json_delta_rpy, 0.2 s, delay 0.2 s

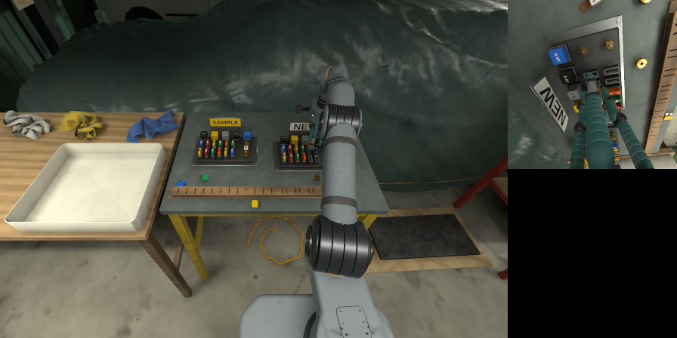R 752 -76 83, 10 1 -99, -86 -50 -9, 34. Base. Head 0 49. Camera 18 169 755, 66 0 -75, 0 -100 0

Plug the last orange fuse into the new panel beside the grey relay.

{"arm": {"position": {"x": 0.3, "y": -0.1, "z": -4.3}, "grip": 0.20}}
